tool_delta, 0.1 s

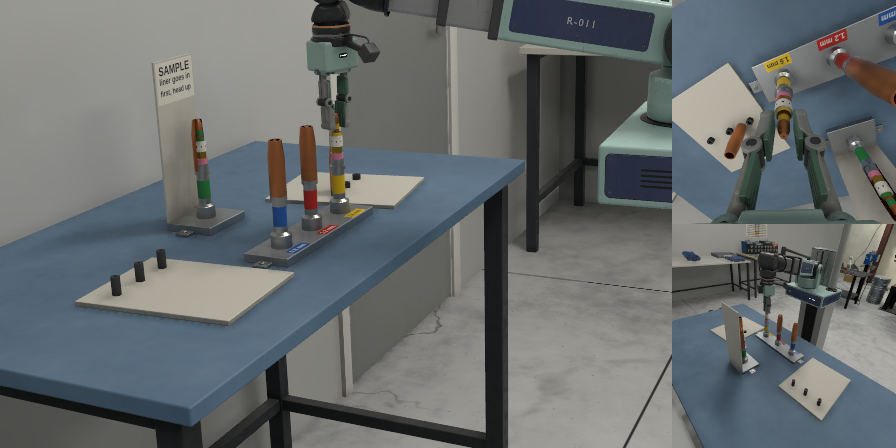R -19 370 1807, 0 100 0, -73 0 -68, 19. Camera 1388, -1 29 96, 100 5 0

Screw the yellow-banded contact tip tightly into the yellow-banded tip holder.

R500500500500500426500
